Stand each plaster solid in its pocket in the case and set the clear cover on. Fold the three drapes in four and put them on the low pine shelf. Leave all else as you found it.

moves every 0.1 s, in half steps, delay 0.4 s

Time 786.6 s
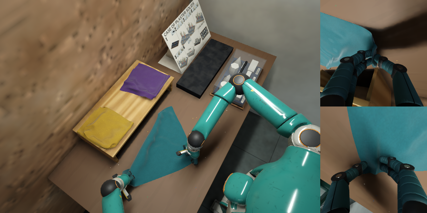C559 R529775342499600502463498593026t500477645i512520647m488522646e576687391 L451766308507593536417525450000t500508646i512492646m488493648e478676228

Rt500504500i500495500m500496500
R501506502t500505500i500494500m500495500
Rt500505500i500494500m500495500
Rt500505500i500494499m500495500
Rt500500499i500493499m500495500
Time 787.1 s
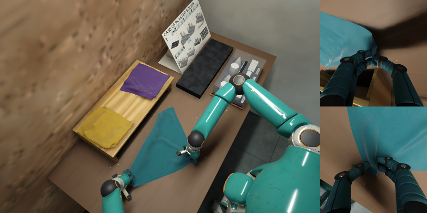C559 R529775342499600502463498593015t500483646i512513647m488516647e576687391 L451766308507593536417525450000t500508646i512492646m488493648e478676228

R501506502t500500499i500498499m500495500
R501504502m500495500
R502504499499500498500m500495500
Rt500500501m500495500
Rm500495500
Rt500504499i500496499m500498499
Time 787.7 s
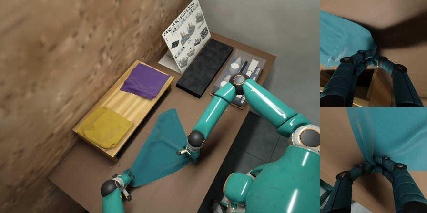C559 R529775342499600502463498593007t500484645i512509647m488509647e576687391 L451766308507593536417525450000t500508646i512492646m488493648e478676228

Rt500514494i500488495m500491495
Rt500523489i500481491m500484491
Rt500524487i500479490m500483491
hold
hold
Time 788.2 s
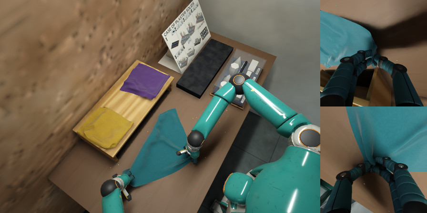C559 R529775342499600501463498593004t500485646i512510647m488502647e576687391 L451766308507593536417525451000t500508646i512492646m488493648e478676228

R499494503498498501500 L502496499499498498500
R500484504 L503490498497496499500
R500470507498498501500 L505482497496492498500
R500460507497496502500 L510476496495490496500
R499456510497494502500 L510474494493490497500
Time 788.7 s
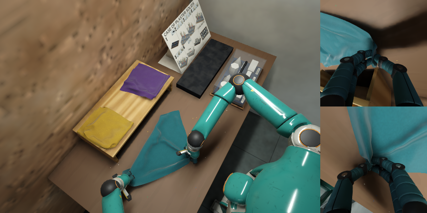C559 R529775342499600501463498593000t500489644i512502644m488501645e576687391 L451766308507593536417525451000t500508646i512492646m488493648e478676228

R501456509 L510474496493490497500
R501456509497496499500 L510474496493490497500
R499456510496496500500 L510476494495490496500
R500462507497496502500 L507478496495492496500
R500474504498496501500 L506484498496494498500e503480505
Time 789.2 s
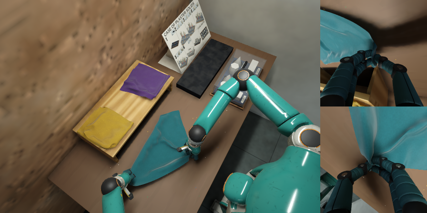C559 R529767344498600499460500591000t500489644i512502644m488501645e580682393 L453761307506594533421525444000t500508646i512492646m488493648e478671228

R499486503 L504492500
hold
hold
hold
L500500500
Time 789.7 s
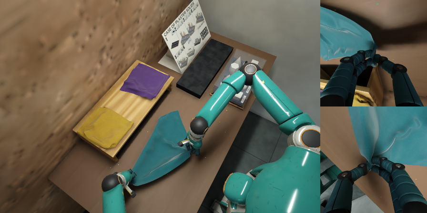C559 R529756346497600496456502590000t500489644i512502644m488501645e584676395 L455755306506596529427524436000t500508646i512492646m488493648e479665228

hold
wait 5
R502486506498498501500 L504486500499498498500
R504468514498494501500 L511472498
R507450522501492502500 L517454496497496499500
R512440526501490502500 L520444494496496498500
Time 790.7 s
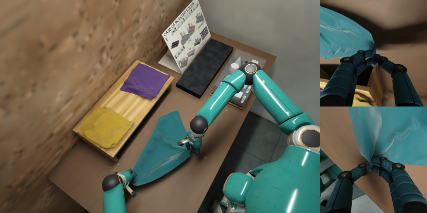C559 R529755346497600496456502590000t500489644i512502644m488501645e584676395 L455754306506596529427524436000t500508646i512492646m488493648e479664228

R511432529499488503500e539458509 L523436495496496498500
R509432530499488503500 L523438495496496498500
R508432528500490504500 L523438495496496498500
R510434527501490502500 L523440495498496497500
R513432527501488502500 L523436495498496497500
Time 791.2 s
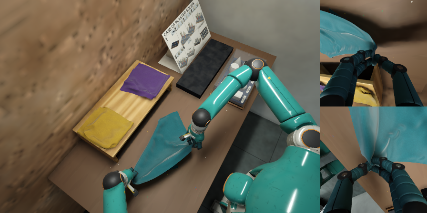C559 R530745350496600495451502587000t500489644i512502644m488501645e590670398 L458745305506596527429524433000t500508646i512492646m488493648e481658225

R514432526501488502500 L526436496496496498500
R517434523501490502500 L528436496496494498500
R520436520501492502500 L531436497496494498500
R523436518500494500500e534470497 L534436497494496499500
R524436515500494500500 L534434497494496499500
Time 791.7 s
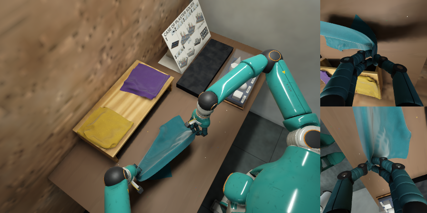C559 R533726358493600494442501581000t500489644i512502644m488501645e600661399 L464728304507597525433523430000t500508646i512492647m488493648e484648221

R526436514502494499500 L534434497494496499500e522462498
R526436514502494499500 L537436498494496499500t500483492i500511495m500516493
R526436514502492499500 L537436498496496498500t500481490i500513494m500518491
R529434515502492499500 L537434498497496499500t500478488i500515493m500520490
R527434513500494500500 L536434496496496500500t500476487i500517492m500521489
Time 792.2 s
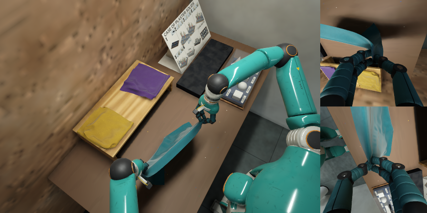C559 R538710362492600494436500577000t500489644i512502644m488501645e610654399 L472711303507597522436521426000t500508646i512491647m488494648e489638219

R525438513500494500500 L534438497494496499500t500474485i500519491m500523488
R520450513502494499500e516480492 L528450499496496498500t500473484i500520490m500524487
R515464509e513486494 L519466500
R508482505 L507482500t500474484
L499496498498500501500
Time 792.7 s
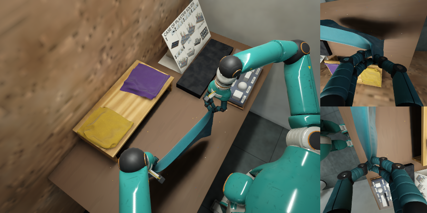C559 R547689366492600494431499572000t500489644i512502644m488501645e618649398 L483691302506598518440518422000t500508646i512491647m488494648e495629218

R498502501
hold
L499502498
hold
hold
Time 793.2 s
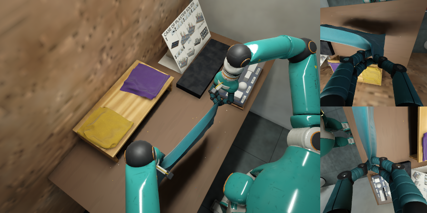C559 R550681368493600494429499570000t500489644i512502644m488501645e620646397 L488683302506598517442517421000t500507646i512491647m488494648e498626218

hold
L497502499
hold
hold
hold
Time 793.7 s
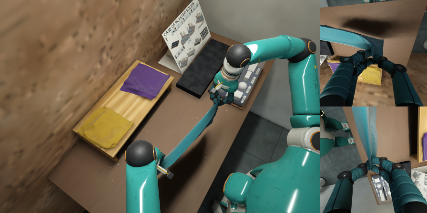C559 R550681368493600494429499570000t500489644i512502644m488501645e620646397 L488683302506598517442517420000t500507646i512491647m488494648e498625218

hold
hold
hold
hold
hold
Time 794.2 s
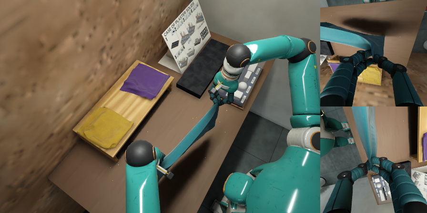C559 R550681368493600494429499570000t500489644i512502644m488501645e620646397 L488683302506598517442517420000t500507646i512491647m488494648e498625218

hold
hold
hold
hold
hold
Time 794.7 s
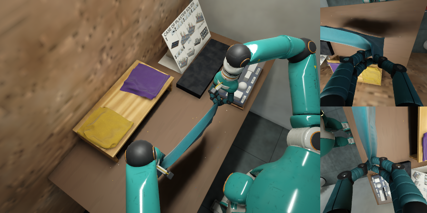C559 R550681368493600494429499570000t500489644i512502644m488501645e620646397 L488683302506598517442517420000t500507646i512491647m488494648e498625218

hold
hold
hold
hold
hold
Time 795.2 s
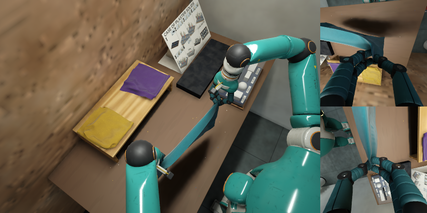C559 R550681368493600494429499570000t500489644i512502644m488501645e620646397 L488683302506598517442517420000t500507646i512491647m488494648e498625218

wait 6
R507510493 L505508492499500498500
R515520483 L513514487
R523530473497498499500 L522522479498500497500
R528540470496498498500 L528528473498502497500
R525550472 L526540474498502497500
R518554479499500498500 L517548482
R502554496 L499552498
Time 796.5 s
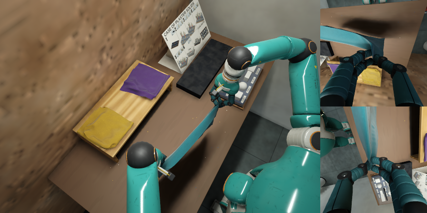C559 R551683366493600494429499570000t500489644i512502644m488501645e621647397 L489684301507598516442517420000t500507646i512491647m488494648e498626217

R487554513 L485552514501500502500
R475552523499500503500e496512505 L473550524
R469548529500500504500 L469546529501500502500
R467544530502500503500 L467544530502500503500e488512534
R467544530502500503500 L467542530502500503500
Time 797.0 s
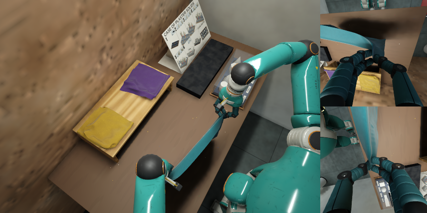C559 R556696361495600493428501570000t500489644i512502644m488501645e624650399 L495694296509598515442517420000t500507646i512491646m488494648e497628213

R467544530 L467542530502500503500
R465544531502500503500 L467544530502500503500
R466544531502500503500 L466542531502500503500
R467544530500500504500 L466542531502500503500
R468542532500500504500 L468542532502500503500
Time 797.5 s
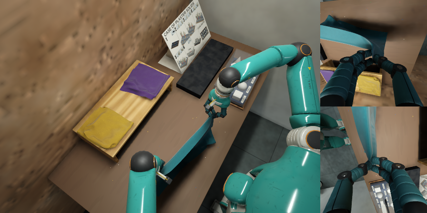C559 R548709369493600494428499570000t500489644i512502644m488501645e621654400 L487707304507598516442517421000t500507646i512491646m488494648e493632222

R467542530503500505500 L470542531502498503500
R467544530 L467542530502498503500
R467544530502500503500 L466542531502500503500
R467542530502500503500 L466542531502500503500t500476486i500518491m500522488
R468542532502500503500 L467540530503500505500t500482491i500513495m500518492
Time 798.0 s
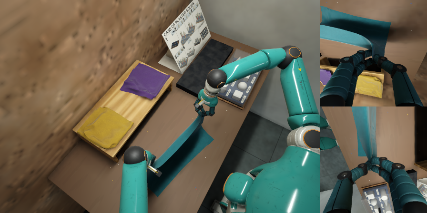C559 R539721377490599495428496570000t500489644i512502644m488501645e616660402 L478719313505598517441517421000t500507646i512491646m488494648e489639232

R468540532503500505500e479516501 L467542530
R467540530e478514500 L468542532502500503500t500479488i500515493m500520490
R466540531502500503500 L468542532502500503500t500484492i500511495m500515493
R466540531500500504500 L466538531503500505500m500516493
R470544531500500504500 L467544530t500486493i500509496m500514494
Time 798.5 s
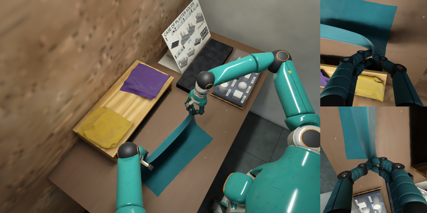C559 R530733386488599497429493570000t500489644i512502644m488501645e610667403 L468731321502598519441517421000t500508646i512491646m488494648e486648241

R470540531502500503500 L467540530502500503500
R474532526502500503500 L473532524i500510496
R482524516 L482524516
R491512508 L491512508501498502500
hold
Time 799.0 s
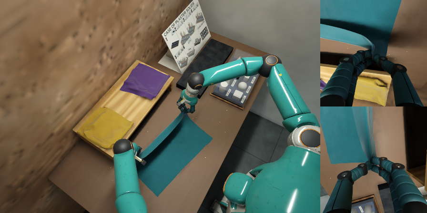C559 R521744395485599498429490569000t500489644i512502644m488501645e603673402 L459743330499598521441516421000t500508646i512491647m488494648e485660252

hold
hold
hold
hold
hold
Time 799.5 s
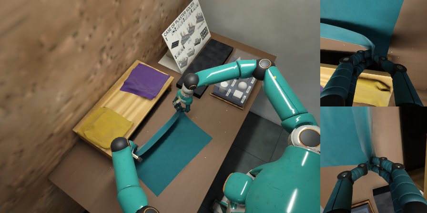C559 R517750399483599499429489569000t500489644i512502644m488501645e599676402 L455748334498598522441516421000t500508646i512491647m488494648e486666257

L498498501
hold
L500500500
hold
hold
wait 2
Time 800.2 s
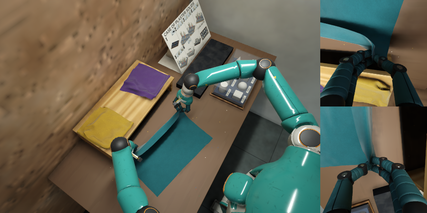C559 R517750399483599499429488569000t500489644i512502644m488501645e599676402 L455748334498598522441516421000t500508646i512491647m488494648e486666257

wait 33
R507500493 L509500492499502498500
R516500485500500496500 L517500482498502497500
R528500477497500492500 L526498474497500495500
R533502470495500492500 L534502469495500492500
R534508469496500493500 L536508467494502494500t500485493i500511496m500515494
R533512470498500494500 L535514466495502496500t500486493i500510496m500514494
R531514471498500494500 L535516466496500498500
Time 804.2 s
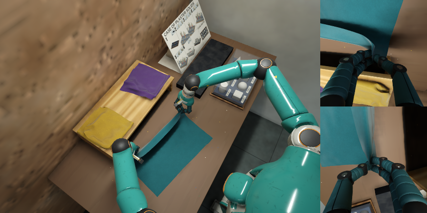C559 R519750397485599499429490569000t500489644i512502644m488501645e600676402 L458748332500598521441517421000t500508646i512491647m488494648e485665255

R531516471 L535520466494500499500
R529520472500500496500 L533522470494500499500
R529522472500500496500e506498501 L533526470494500499500e500490493
R528526473500500496500 L530530469494502499500e502492496
R528526473500500496500 L528530470493502497500
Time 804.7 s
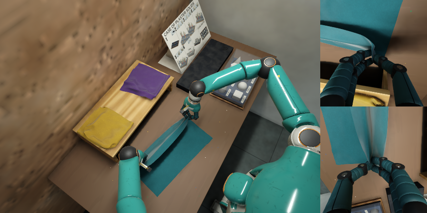C559 R528752388491600497428496570000t500489644i512502644m488501645e604675403 L468751322504599517441515421000t500508646i512491647m488494648e484660248

R526528474498500494500 L528532473493500497500
R524532475 L529538475494500499500
R523532476 L527538476494500502500
R524534478501500497500 L525538477495500503500
R522538479 L524542478495500503500
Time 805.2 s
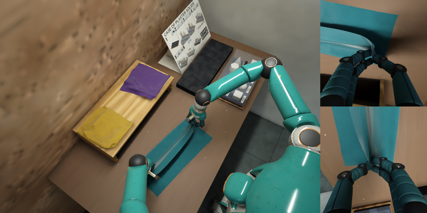C559 R536759381495600497428499570000t500489644i512502644m488501645e606676403 L476759314505599511441512420000t500508646i512490647m488494648e484658246

R520538480502500499500 L520542480495500503500
R515532486503500498500 L515534486
R510522489 L510524489497500499500
R506512494 L505514492
hold
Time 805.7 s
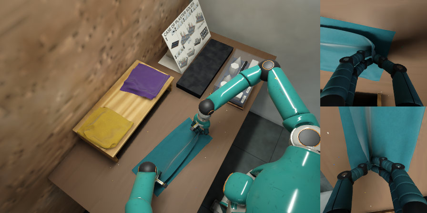C559 R543769374498600497429500570000t500489644i512502644m488501645e606680403 L483770307503600506441507420000t500508646i512490647m488494648e484659248

hold
hold
hold
hold
hold
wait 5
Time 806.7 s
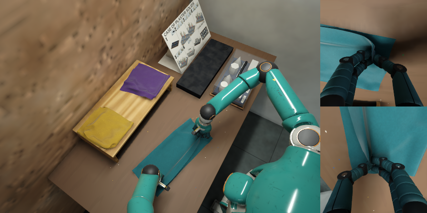C559 R544773372499600499428500570000t500489644i512502644m488501645e605683403 L485774305503600505441506419000t500508646i512490647m488494648e484662250

hold
L500500500
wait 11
Rt500514492i500494496m500492494 Lt500492496i500505498m500507496
Rt500499499i500509501m500509500 Lt500506498i500494499m500493498
Rt500487501i500521502m500519501 Lt500516499i500486499m500483498
Rt500483502i500523503m500523502 Lt500518500i500485500m500480499
Lm500485501
Rt500494501i500508501 Lt500506500m500493500
Ri500502500m500503500 Li500498500m500498500
hold
hold
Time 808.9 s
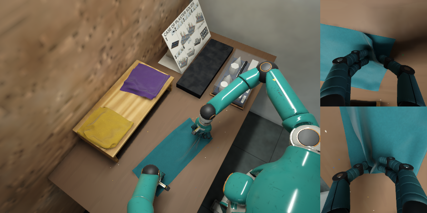C559 R544773373499600499428500570026t500477645i512521646m488519646e605683403 L485774305503600505441506419028t500523645i512478646m488479646e484661250

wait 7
R507494500 L500494496
R514486500500498500500 L498486494499500503500
R510472501 L497472495
R502460503 L497460499498500501500
R497454502502504499500 L498454504497502502500
R494454502502510499500 L499454506497504502500
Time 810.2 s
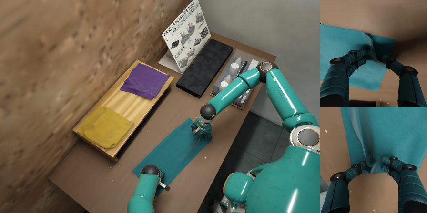C559 R545773373499600499428500570034t500474646i512525647m488525647e606682403 L485774305503600505441506420035t500527645i512475646m488475647e484661250

R493456500501518497500 L501454509497508502500
R492458498501526497500 L504456510497512502500
R492466498502526499500 L504464510497512502500
R494474499502520499500 L504476507496510500500
R496486498e494488499 L502486503
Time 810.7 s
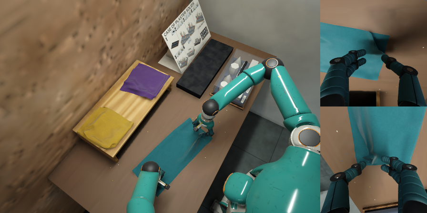C559 R546762373499600499431500572034t500474646i512525647m488525647e609677404 L484763305501600503440503420035t500527645i512475646m488475647e486654248

Re494490499
hold
R500500500500500500500
hold
hold
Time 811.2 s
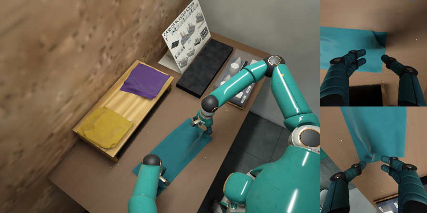C559 R544754372500600500445500584034t500474646i512525647m488525647e608673403 L485755307500600500433500426035t500527645i512475646m488475647e487650248

hold
R500502500500494500500
R499506498500486500500
R500508496500476500500
R501510494500470500500
R501512494501468502500
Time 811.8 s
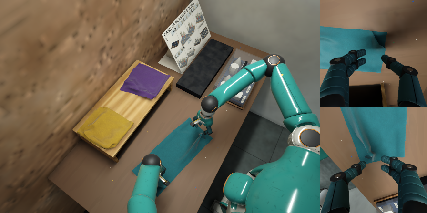C559 R544754372500600500445500583034t500474646i512525647m488525647e607672403 L485755307500600500433500426035t500527645i512475646m488475647e487650248

R501512494501468502500
R501512494500468500500
R501512494500466500500
R500512496500468500500
R501512494500468500500
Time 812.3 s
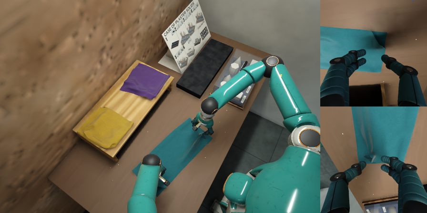C559 R544756371500600501426499567034t500474646i512525647m488525647e607674403 L485755307500600500433500426035t500527645i512475646m488475647e487650248

R501512494501468502500
R501512494501468502500
R501512494500468500500
R501512494500468500500
R500510496500468500500
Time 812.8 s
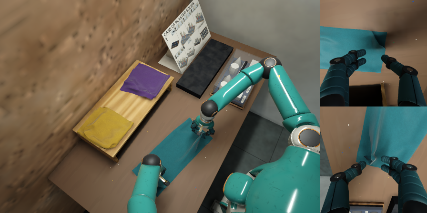C559 R544760370500600500409500540034t500474646i512525647m488525647e606676403 L485755307500600500433500426035t500527645i512475646m488475647e487650248

R501510497501468502500e494498499
R501512497501468502500
R501514497500468500500
R500528496498478501500
R500540496498490501500
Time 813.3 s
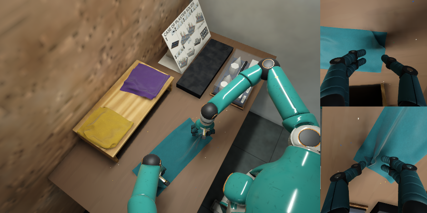C559 R544763368499600500401499511034t500474646i512525647m488525647e605678403 L485755307500600500433500426035t500527645i512475646m488475647e487650248

R501538497500496500500
R501528497
R500516500
hold
hold
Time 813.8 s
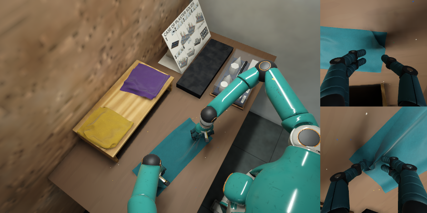C559 R544770367499600499401499490034t500474646i512525647m488525647e603681403 L485755307500600500433500426035t500527645i512475646m488475647e487650248

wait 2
R500502500
R500504500
R500504500
R500504500
R500504500
R500504500
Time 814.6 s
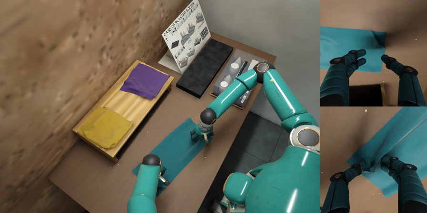C559 R544773367499600500401499490034t500474646i512525647m488525647e602683403 L485755307500600500433500426035t500527645i512475646m488475647e487650248

R500504500
R500504500
hold
hold
hold
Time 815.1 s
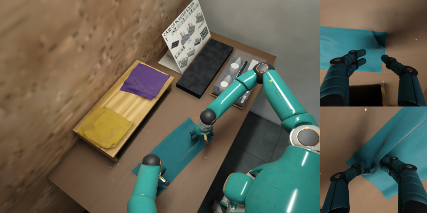C559 R544775367499600500401499490034t500474646i512525647m488525647e602684403 L485755307500600500433500426035t500527645i512475646m488475647e487650248

hold
R500504500501500497500
hold
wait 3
R500504500
hold
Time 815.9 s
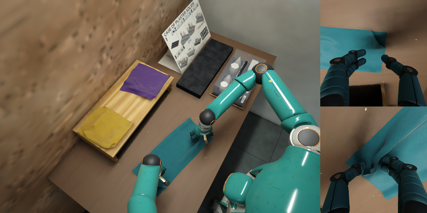C559 R544775367500600500401500490034t500474646i512525647m488525646e601684402 L485755307500600500433500426035t500527645i512475646m488475647e487650248

hold
Rt500490500i500510500m500510500
R504504500t500479499i500521499m500521500
R507504500t500473498i500526498m500527499
R508504502t500476498i500523498m500524498
R508504502t500483498i500511499m500518498
R508502502t500490499i500498501
R507502500t500507501i500493501m500496501
R507504500t500520501i500488501m500484501
R507504500t500529500i500482500m500477501
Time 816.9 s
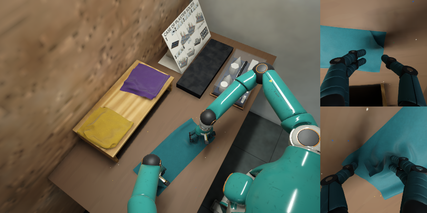C559 R545775367500600500401500490080t500451644i512549645m488547646e602684403 L485755307500600500433500426035t500527645i512475646m488475647e487650248

R508506502t500531497i500478499m500475499
R508506502t500521497i500485499m500484499
R508506502t500515497i500485498m500484498
R508504502t500506499i500490499m500489499
R510504501t500501501i500494500m500493500
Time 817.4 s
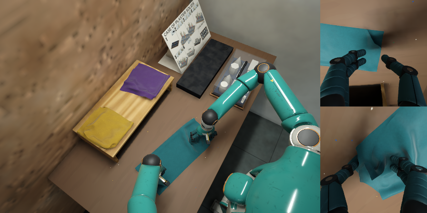C559 R547775368500600500401500490067t500459645i512542646m488543646e603684403 L485755307500600500433500426035t500527645i512475646m488475647e487650248

R507504500t500498502m500498501
Rt500497502i500500501
Rt500497502m500501502
Ri500501502
Rt500497501
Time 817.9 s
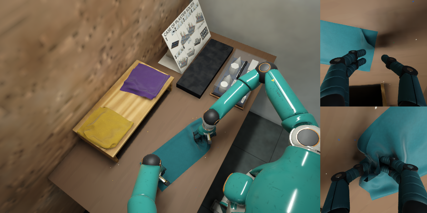C559 R549776368500600500401500490023t500482642i512522644m488522644e605684403 L485755307500600500433500426035t500527645i512475646m488475647e487650248

Rt500498501i500501501
hold
hold
Rm500502501
Rt500498501
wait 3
R500496500500502500500i500502501
R500490500499504498500t500495501i500504501m500504501
R498478501499504498500t500493500i500506500m500506500
R500466500500506500500t500493500i500506500m500507500
R500462500500510500500t500495500m500505500
